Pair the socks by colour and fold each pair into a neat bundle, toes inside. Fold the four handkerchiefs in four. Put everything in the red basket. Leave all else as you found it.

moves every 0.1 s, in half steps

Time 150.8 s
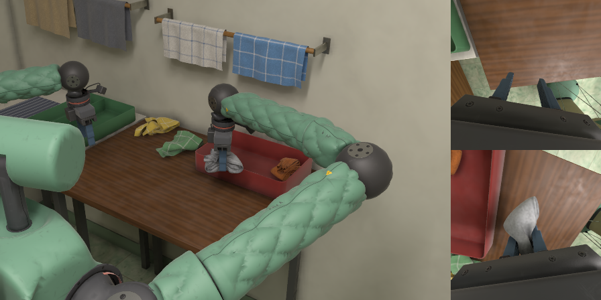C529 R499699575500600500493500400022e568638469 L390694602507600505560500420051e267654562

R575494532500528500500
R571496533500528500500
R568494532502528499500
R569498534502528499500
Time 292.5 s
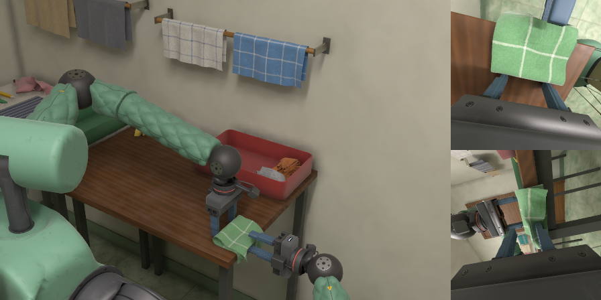C529 R516726521416502555502600499040e565758370 L498728537500600500444500417070e388647593

R505490494e498500501
R504492495501500502500e500500500
R503492498
hold
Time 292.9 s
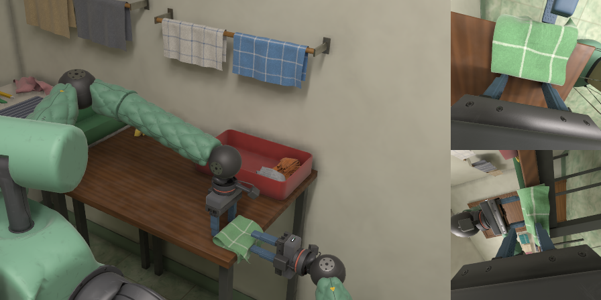C529 R517725521416500555500600500040e565757369 L498728537500600501444500417070e388647593

hold
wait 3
R505498494500500500540
R516498488
R525502484
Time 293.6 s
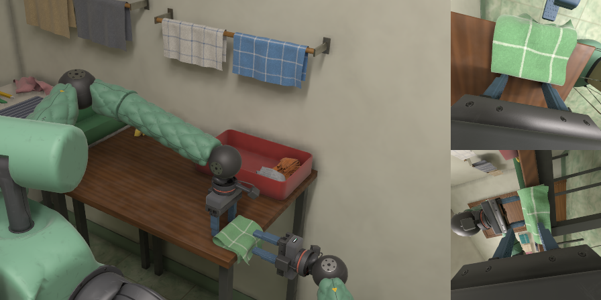C529 R518725520416500555500600500048e565757368 L498728537500600500444500417070e388647593

R527504483
R519508486
R511512495 L499498498
R503520500 L502498496
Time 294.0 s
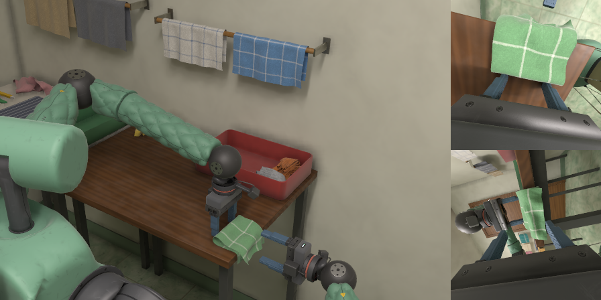C529 R524727517416500555500600500080e564756365 L498728537500600501444500417070e388647593

R497524502e480530510 L505498494
R492524503e473540514 L507496493
R492520503e473540517 L507496493e516500495
R495508504
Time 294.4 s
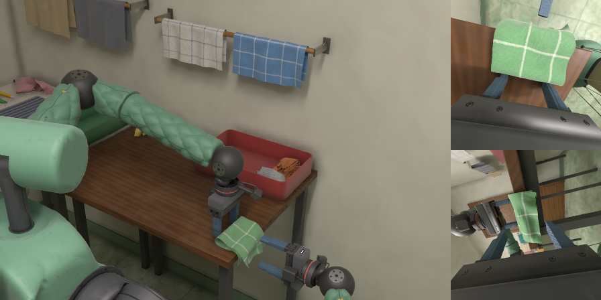C529 R523732518416500555500600500080e560762366 L500728536499600501444500417070e390646593

hold
R497498500500500500500
hold
hold
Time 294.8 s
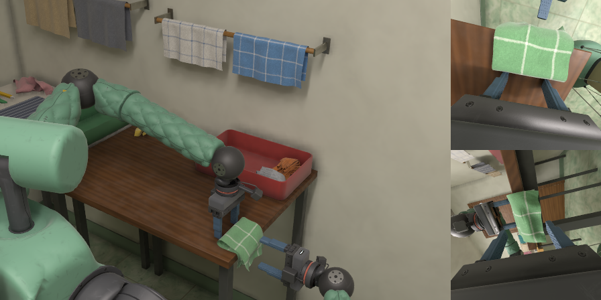C529 R523732518416500555500600500080e559763366 L500728536500600501444500417070e391646593

hold
hold
hold
hold
